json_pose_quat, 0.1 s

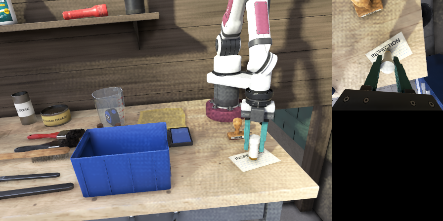R 244 222 47, 0 0 -100, -38 93 0, 29. Camera 811 430 426, -66 -64 -40, -67 74 -8
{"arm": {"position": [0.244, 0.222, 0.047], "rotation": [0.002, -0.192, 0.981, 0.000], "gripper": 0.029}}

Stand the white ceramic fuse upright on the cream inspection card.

{"arm": {"position": [0.244, 0.222, 0.045], "rotation": [0.003, -0.192, 0.981, 0.001], "gripper": 0.000}}
